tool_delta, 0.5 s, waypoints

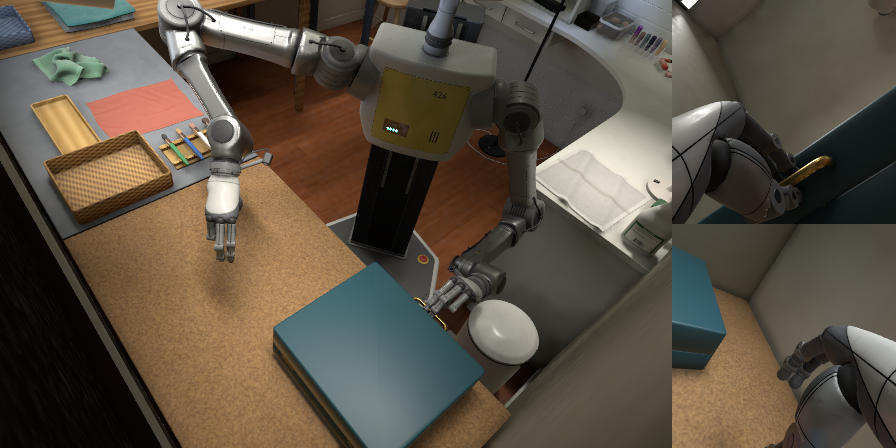R -144 831 629, 0 97 -26, -1 -26 -97, 69, tips 12 8 134, 26 94 136, 7 94 135, -11 43 72. L 322 932 546, -74 28 -61, 21 96 18, 3, tips 17 -39 134, 26 -59 136, 7 -58 136, -11 -47 60. Base. Camera 1016, 8 76 65, 99 -11 0

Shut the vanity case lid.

R500500500500500500501t500500500i500500500m500500500r500500499 L500498500500500500523t498512499i500488500m500488500r500503507 B500500500
